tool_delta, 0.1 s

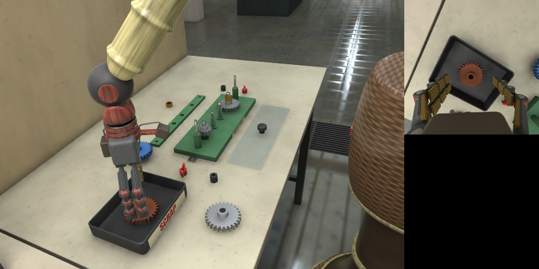R -187 508 536, -1 100 0, -14 0 99, 109. Base. Camera 571, -4 55 83, 100 8 0

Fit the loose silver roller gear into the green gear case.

R483495473500500491500 B500500500
